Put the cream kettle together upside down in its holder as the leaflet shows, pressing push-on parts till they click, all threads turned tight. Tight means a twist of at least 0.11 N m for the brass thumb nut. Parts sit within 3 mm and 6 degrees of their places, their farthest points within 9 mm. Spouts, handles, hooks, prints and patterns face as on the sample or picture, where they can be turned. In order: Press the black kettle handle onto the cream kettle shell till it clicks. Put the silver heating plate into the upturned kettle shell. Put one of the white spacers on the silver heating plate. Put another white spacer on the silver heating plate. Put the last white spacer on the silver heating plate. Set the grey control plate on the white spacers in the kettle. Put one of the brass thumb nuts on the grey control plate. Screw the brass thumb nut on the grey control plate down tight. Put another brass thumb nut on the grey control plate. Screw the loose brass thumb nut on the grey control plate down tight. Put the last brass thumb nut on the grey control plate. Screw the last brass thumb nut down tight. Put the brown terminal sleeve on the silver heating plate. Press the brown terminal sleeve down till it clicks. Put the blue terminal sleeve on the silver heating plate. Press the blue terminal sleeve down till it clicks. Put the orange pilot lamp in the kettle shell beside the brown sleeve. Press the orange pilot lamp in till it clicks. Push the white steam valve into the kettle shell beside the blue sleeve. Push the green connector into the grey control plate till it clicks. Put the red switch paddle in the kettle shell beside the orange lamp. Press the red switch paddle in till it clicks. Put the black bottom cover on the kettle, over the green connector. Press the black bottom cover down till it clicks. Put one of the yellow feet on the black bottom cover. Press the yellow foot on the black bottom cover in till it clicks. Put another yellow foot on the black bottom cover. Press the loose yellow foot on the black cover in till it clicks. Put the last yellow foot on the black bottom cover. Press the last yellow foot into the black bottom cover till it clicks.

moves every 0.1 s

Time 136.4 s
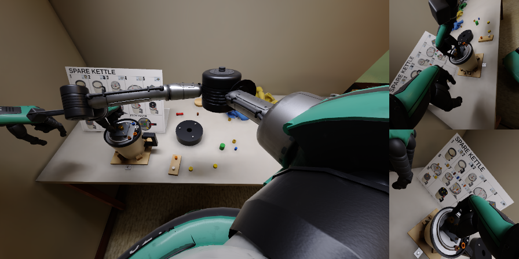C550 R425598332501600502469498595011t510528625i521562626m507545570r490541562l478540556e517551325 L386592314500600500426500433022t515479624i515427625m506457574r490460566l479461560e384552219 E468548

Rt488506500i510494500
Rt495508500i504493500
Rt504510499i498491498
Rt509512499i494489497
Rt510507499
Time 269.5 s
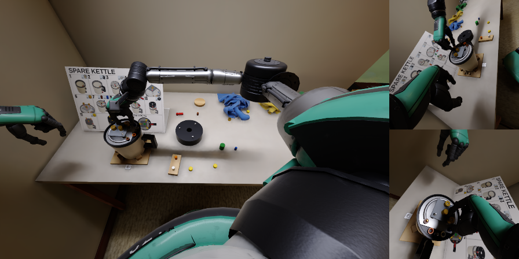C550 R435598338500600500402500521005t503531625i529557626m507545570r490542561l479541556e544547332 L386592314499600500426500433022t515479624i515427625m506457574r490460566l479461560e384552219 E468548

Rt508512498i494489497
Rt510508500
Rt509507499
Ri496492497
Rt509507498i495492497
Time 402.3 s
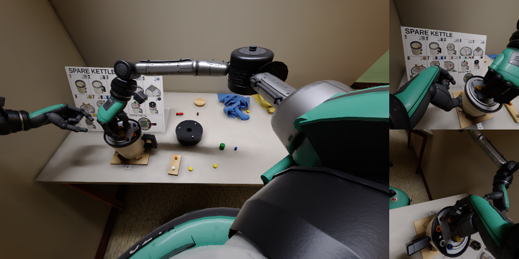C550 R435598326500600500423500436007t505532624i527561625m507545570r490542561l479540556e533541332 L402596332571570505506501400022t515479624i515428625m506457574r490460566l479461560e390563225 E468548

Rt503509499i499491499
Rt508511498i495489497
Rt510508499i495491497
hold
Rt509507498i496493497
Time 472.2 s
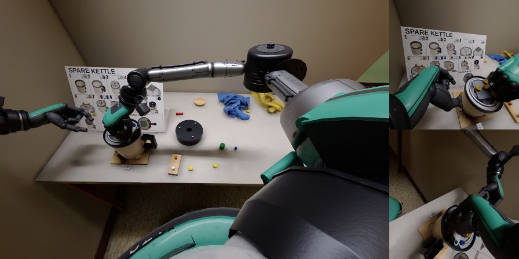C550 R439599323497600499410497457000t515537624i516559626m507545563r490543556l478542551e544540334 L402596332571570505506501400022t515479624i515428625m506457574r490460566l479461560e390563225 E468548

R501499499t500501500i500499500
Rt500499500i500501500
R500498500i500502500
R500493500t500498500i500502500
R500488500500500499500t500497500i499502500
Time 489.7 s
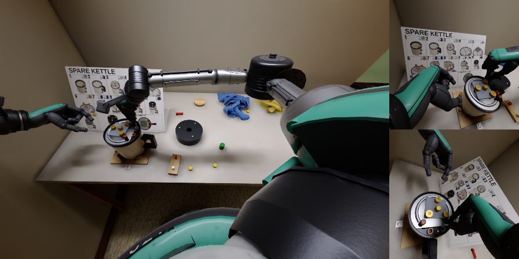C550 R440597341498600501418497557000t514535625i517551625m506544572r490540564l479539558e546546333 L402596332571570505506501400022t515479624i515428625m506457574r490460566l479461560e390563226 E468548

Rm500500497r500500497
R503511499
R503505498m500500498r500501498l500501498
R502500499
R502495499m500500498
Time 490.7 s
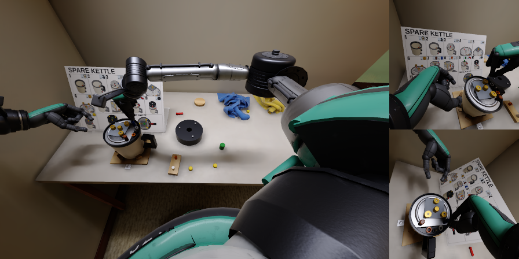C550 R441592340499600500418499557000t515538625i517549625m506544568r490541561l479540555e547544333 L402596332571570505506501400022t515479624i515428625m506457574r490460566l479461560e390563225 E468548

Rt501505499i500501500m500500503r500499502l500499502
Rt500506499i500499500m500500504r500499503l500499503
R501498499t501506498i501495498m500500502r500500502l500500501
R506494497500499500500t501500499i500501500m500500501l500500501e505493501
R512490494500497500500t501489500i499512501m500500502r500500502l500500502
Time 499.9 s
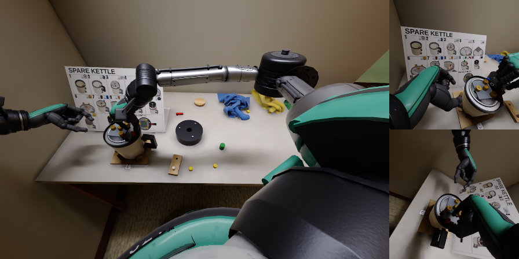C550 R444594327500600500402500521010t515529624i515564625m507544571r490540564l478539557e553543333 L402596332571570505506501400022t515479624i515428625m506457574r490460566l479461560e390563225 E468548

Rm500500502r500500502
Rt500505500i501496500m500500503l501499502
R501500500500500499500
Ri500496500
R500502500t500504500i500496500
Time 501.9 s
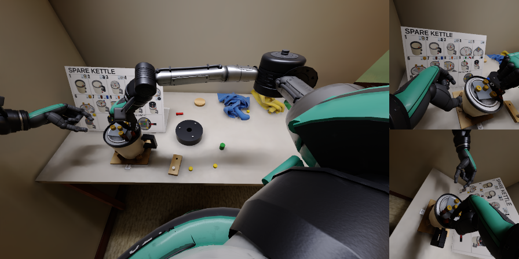C550 R444593327500600500402500521000t515541623i517554624m506544568r490541561l478540555e552543333 L402596332571570505506501400022t515479624i515428625m506457574r490460566l479461560e390563225 E468548

R500494500
Rt500501501i500500501m500499506r500499505l501499505
Ri500499501
Rt500502501i500498501m500500505
R502498499t500493500i499505500l500500501
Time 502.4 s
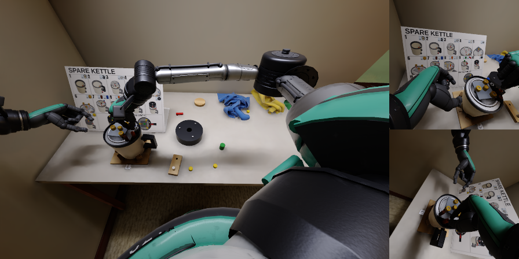C550 R444593327501600500402500521000t515541625i516554626m506543574r490540566l479539560e553543333 L402596332571570505506501400022t515479624i515428625m506457574r490460566l479461560e390563225 E468548

R506493496500498500500t500488500i499511500
R513490492500496500500t500483500i499517500
R523491487500493500500t500486500i499514500
R532495483500490500500
R538500479500488500500
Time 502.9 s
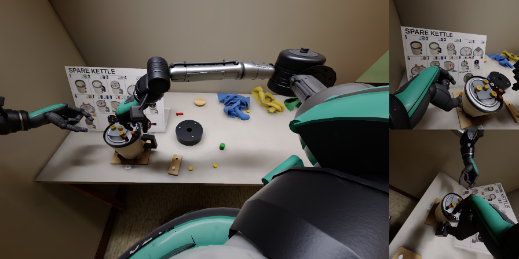C550 R455589322500600501400500510021t515522624i515571625m506544575r490540566l479539560e561541332 L402596332571570505506501400022t515479624i515428625m506457574r490460566l479461560e390563225 E468548

R541507478499487500500
R538519479499488500500
R533531482499490500500
R527540485500492500500
R522543488500493500500
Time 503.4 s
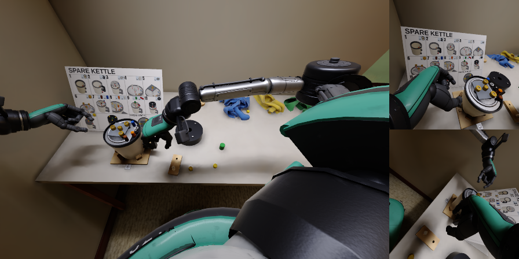C550 R472603312499600501400499492021t515522624i515572625m506544575r490540566l479539560e579544325 L402596332571570505506501400022t515479624i515428625m506457574r490460566l479461560e390563225 E468548

R519541490500494500500e511506492
R516537491499495500500
R514531493500495500500
R512526493500496500500
R509519495500497500500
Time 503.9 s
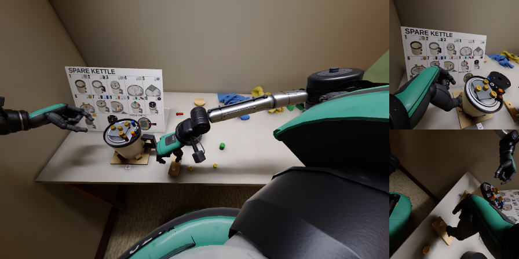C550 R479620308499600500401499483021t515522624i515572625m506544575r490540566l479539560e584547322 L402596332571570505506501400022t515479624i515428625m506457574r490460566l479461560e390563225 E468548

R506513496
R503506499
hold
R500500500
hold
R500503499t500505500i500496500
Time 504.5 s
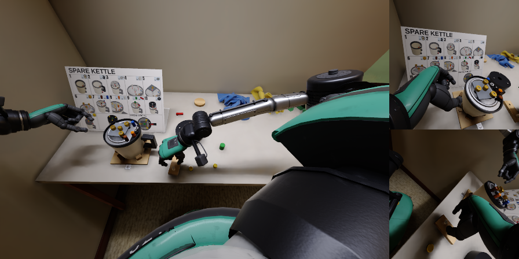C550 R481622308499600500402499482021t515522624i515572625m506544575r490540566l479539560e584548321 L402596332571570505506501400022t515479624i515428625m506457574r490460566l479461560e390563225 E468548

R501512499500500499500t500506500i500495500
R501520500t500506500i500495500
R501521500t500505500i500495500
R501518499t500504500i500495500
R500513499t500504500i500495500
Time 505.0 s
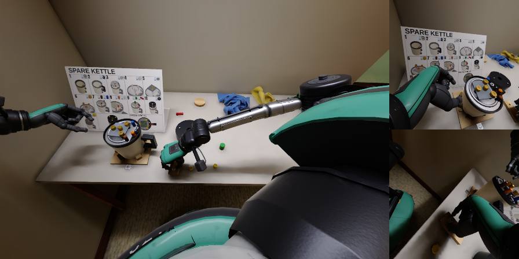C550 R481631308500600500402500482009t515530624i515564626m506544574r490540566l479539560e582551321 L402596332571570505506501400022t515479624i515428625m506457574r490460566l479461560e390563225 E468548

R500508500t500504500i500494500
R500503500t500504500i501494500
Rt500504500i501494500
Rt500505500i501494500
Rt500502499i500497499
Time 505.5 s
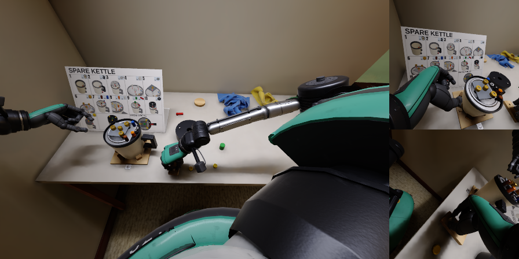C550 R481633308500600500402500482002t515534625i516558627m506544574r490540566l479539560e582552321 L402596332571570505506501400022t515479624i515428625m506457574r490460566l479461560e390563225 E468548

Rt500507498i501493497m500500498r500500499l500500498
Rt501510496i502489495m500500497r500500497
Ri502490497m500500497l501500497
Rt501511497m500500497r500500497
Ri501490497m500500497r500500497l501501497
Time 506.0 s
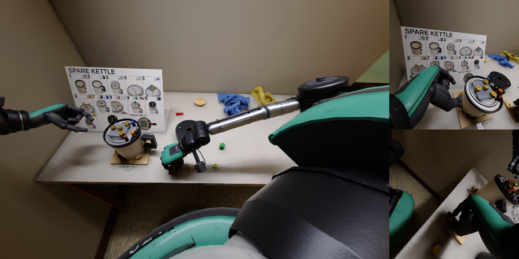C550 R481633308500600500402500482001t515535624i516557626m506544571r490540562l479539556e582552321 L402596332571570505506501400022t515479624i515428625m506457574r490460566l479461560e390563225 E468548

R500500500m500500497
Rt502510497m500500497r500500497l500500498
Rm500500497l500500498
R500501500m500500497r500501497l500500498
hold
Rm500500497l500501498
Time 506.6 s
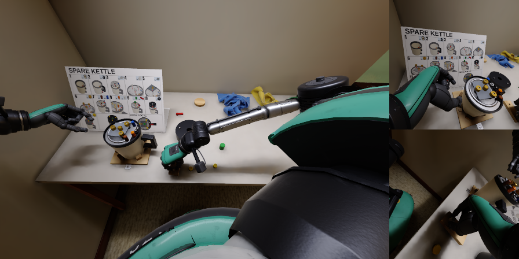C550 R481633308500600500402500482001t515535624i516557626m506544566r490541558l479540553e582552321 L402596332571570505506501400022t515479624i515428625m506457574r490460566l479461560e390563225 E468548

hold
Rm500501498r500501499
hold
R500496500
R499490500m500500499r499501499l500501499
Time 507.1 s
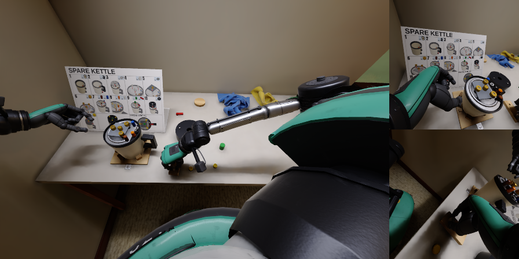C550 R481632308500600500402500482002t515535624i516557626m507545563r490542557l478541551e582552321 L402596332571570505506501400022t515479624i515428625m506457574r490460566l479461560e390563225 E468548

R496481502
R493473505
R487465510
R482459513
R479456516e487486511
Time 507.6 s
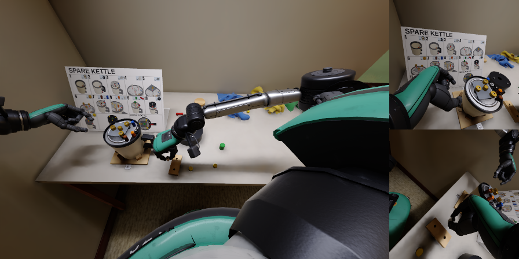C550 R475615312500600500402500482002t515535624i516557626m507545562r490542556l478542550e581548323 L402596332571570505506501400022t515479624i515428625m506457574r490460566l479461560e390563225 E468548

R478454517e484486511
R476455519e480486512
R473458520
R469468524
R464478528
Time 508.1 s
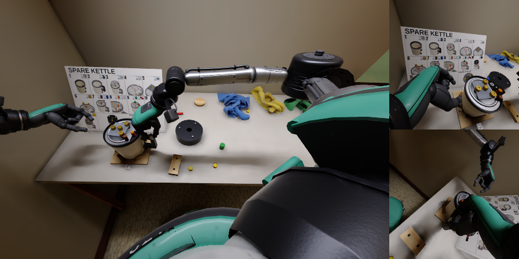C550 R461595323500600500402500482002t515535624i516557626m507545562r490542556l478542550e570542329 L402596332571570505506501400022t515479624i515428625m506457574r490460566l479461560e390563225 E468548

R463490528
R467499526
R473504521
R479506517
R485506512
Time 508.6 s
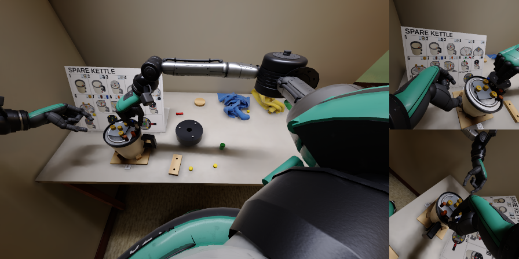C550 R446595334501600500402501482002t515535624i516557626m507545562r490542556l478542550e554544333 L402596332571570505506501400022t515479624i515428625m506457574r490460566l479461560e390563225 E468548

R490505508
R494503504
hold
hold
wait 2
Rt503511496r500501500
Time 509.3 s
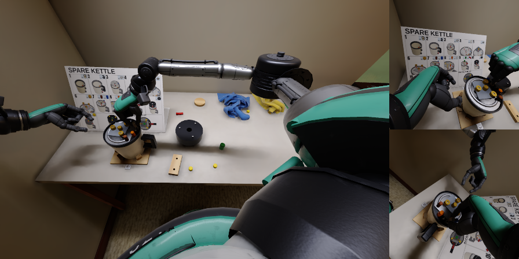C550 R444596335500600500402500482002t515535624i516557626m507545562r490542556l478542550e550545333 L402596332571570505506501400022t515479624i515428625m506457574r490460566l479461560e390563225 E468548

R500500500t504517494i503485494l500500501
R501501500t503518494i503484494
R501503500i503483493
R500505500l501500500
R500505500
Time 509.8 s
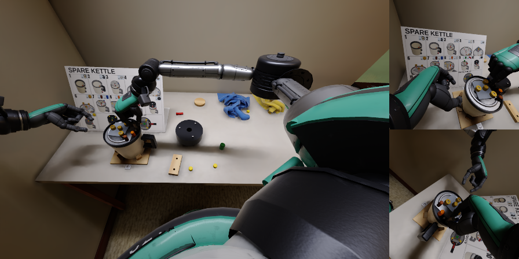C550 R444598336500600500402500482001t516535624i516557626m507545562r490543556l478542551e550545333 L402596332571570505506501400022t515479624i515428625m506457574r490460566l479461560e390563225 E468548

R500505500
R501506500e500499500
R501508500
R501507500
R500500500500500500500
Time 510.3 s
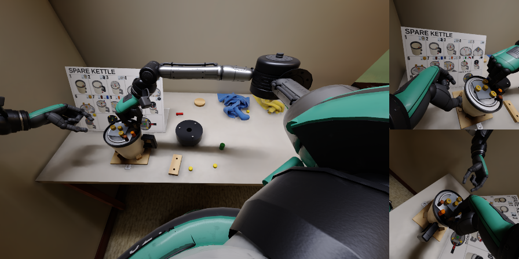C550 R444599336500600500402500482001t516535624i516557625m507545562r490543556l478542551e550545333 L402596332571570505506501400022t515479624i515428625m506457574r490460566l479461560e390563225 E468548

hold
hold
hold
hold
hold
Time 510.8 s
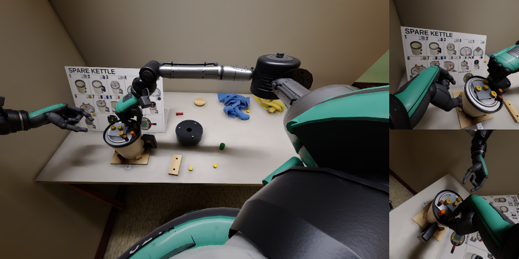C550 R444599336500600500402500482001t516535624i516557626m507545562r490543556l478542551e550545333 L402596332571570505506501400022t515479624i515428625m506457574r490460566l479461560e390563225 E468548

Rt502516495i502485495
Rt501507498i501493498
Rt500499500i501500500
R501500500i500501500
Rt500498500i500501500
Rt500498500i499502500
R500500500t500496500i499503499
Rt500496500i499506499m500499505r500498503l501498502
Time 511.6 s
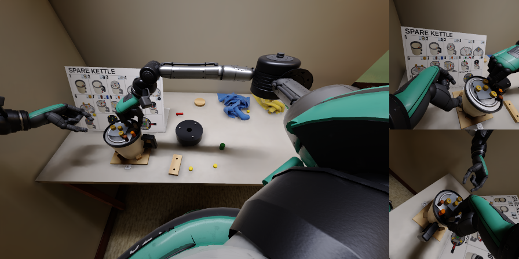C550 R444599336500600500402500482007t515531624i516561625m507545562r490543556l478542551e551545333 L402596332571570505506501400022t515479624i515428625m506457574r490460566l479461560e390563225 E468548

Rm500499504r500499503l500499503
Ri500503500m500499508r500498507l501498506
Rm500500505r500500504l500500504
Rr500500504l500500502
Rm500500502r500500502l500500502
Rm500500502r500500502
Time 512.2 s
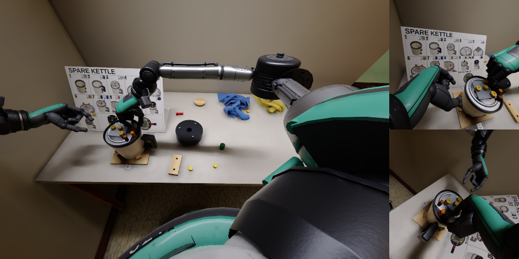C550 R444599336500600500402500482011t515529624i516565625m507544571r490541564l478540557e551545333 L402596332571570505506501400022t515479624i515428625m506457574r490460566l479461560e390563225 E468548

R500498500
R500494500m499500502r500499501l500500501
R500488499r500499501
R501487500500499499500m500500502
R502490500m500500501r500500501
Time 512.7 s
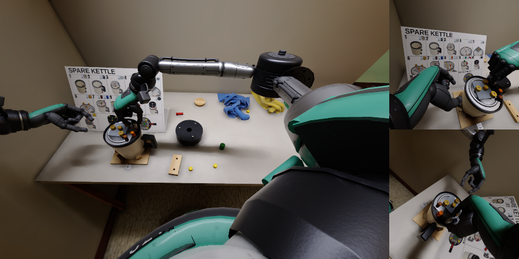C550 R444594336500600500402500481011t515529624i516565625m506543574r490540565l478540559e551544333 L402596332571570505506501400022t515479624i515428625m506457574r490460566l479461560e390563225 E468548

R501494500l501499501
hold
hold
hold
R500500501t500504500i500497500
R500500501500500501500t500505500i500496500
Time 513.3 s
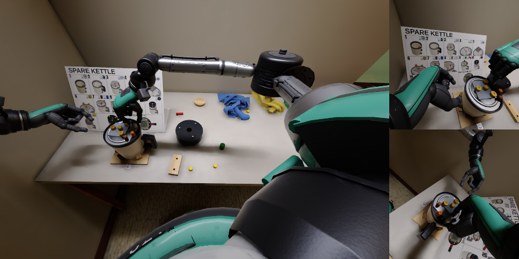C550 R444594336501600500402501481008t515530624i516564625m506543574r490540566l479539560e551543333 L402596332571570505506501400022t515479624i515428625m506457574r490460566l479461560e390563225 E468548

R499499501t500505500i500496500
Rt500505500i500496500
R500501500t499504500i500496500
R500504500t499504500i500495500
R501507500t500504500i501495500
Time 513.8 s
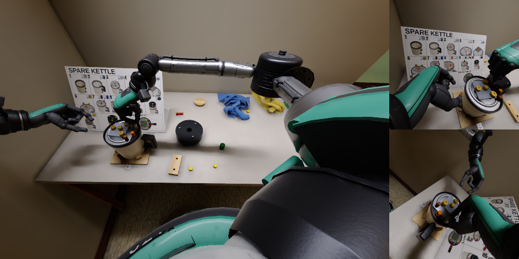C550 R444594336500600500402500481000t515537624i516557626m506543574r490540566l479539560e551544333 L402596332571570505506501400022t515479624i515428625m506457574r490460566l479461560e390563225 E468548

R501509499t500505500i500495500
R501511499t500503500i500496500
R501515499t501504498i501496498m500500499r500500499l500500499
R502518500m500500497r500500497l500500498
R503518500l500500497
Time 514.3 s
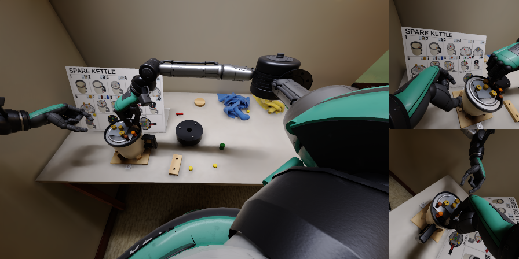C550 R443597336498600501402498481000t514539624i516558626m506544572r490540564l479539558e551545333 L402596332571570505506501400022t515479624i515428625m506457574r490460566l479461560e390563226 E468548

R504517500m500500497r500500497
R505515500499500498500m500500497r500500497l501501498
R503507500
R501493499
R501488499m500500499r500501499l500500499
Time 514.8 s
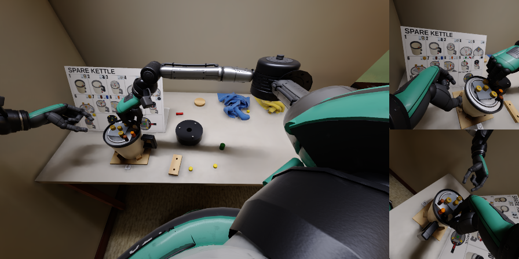C550 R444599336499600500402499481000t515540623i517555625m506544569r490540561l479540556e551546332 L402596332571570505506501400022t515479624i515428625m506457574r490460566l479461560e390563225 E468548

R500484499t501504499
R500484500
R500486500t500498501i499502501m500500506r500499505l500499504e501492501
R500492500t500501501i500499501e500493501
R500497500i500498501l500500504
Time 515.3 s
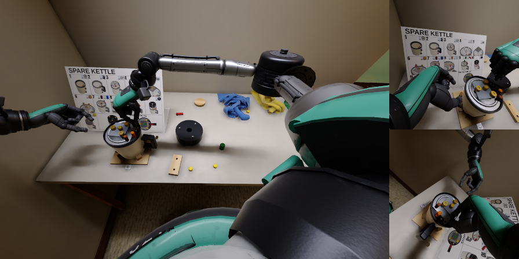C550 R444593336500600500402500481000t515540624i516554626m506543574r490540565l479539559e551543333 L402596332571570505506501400022t515479624i515428625m506457574r490460566l479461560e390563225 E468548

Rt500503500i500496500
Rt500504499i500495499m500500499l501500500
Rt501505499i501494498m500500497r500501498l501500498
Rr500500497
Rt501505498m500500497r500500497l500500497
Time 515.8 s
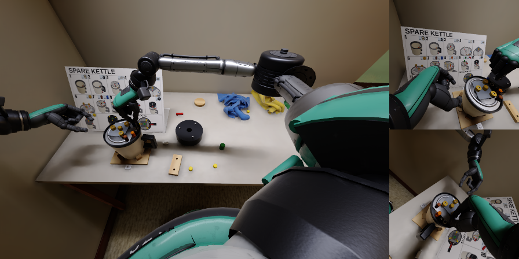C550 R444593336499600500402499481000t515541625i517552626m506544572r490540564l479539558e551543333 L402596332571570505506501400022t515479624i515428625m506457574r490460566l479461560e390563225 E468548

Rm500500497r500500497
Rm500500497l500501498
Rt500505499r500501498
Lt500499500i500501500
R506499502t500500499i500500499m500500501r499500500 L505498500500500503500t500496500i500503500
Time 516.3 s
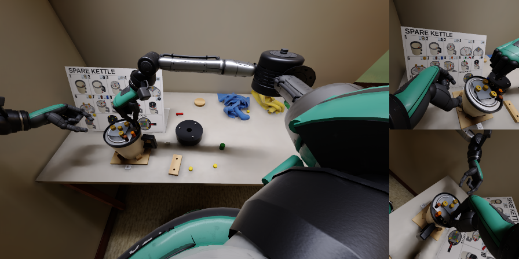C550 R444593336499600500402499481000t515541625i516553626m506544568r490541561l479540555e551543333 L402596332571570505506501400021t515478624i515428625m506457574r490460566l479461560e390563225 E468548

R514499507t500490500i499510501m500500503r500500502l500500502 L511497501499500506500t501479495i502520495m500500498r500499498l500499498
R525501512t500481500i499519500m500500505r500501504l500498503 L518495502499499509500t500498500i500502500m500500501r500499500l500500499
R534505516500501500500t500481500i499518500m500499504 L524494503499499512500t501485496i502515496m500500499r500500499l500500499
R542509521t500488500m500500502r500500502l500499502 L530493503499499515500t500509502i499491502m500500501r500500501l500500501
R547510524i499505500m500500501r500499501 L534491504499500518500
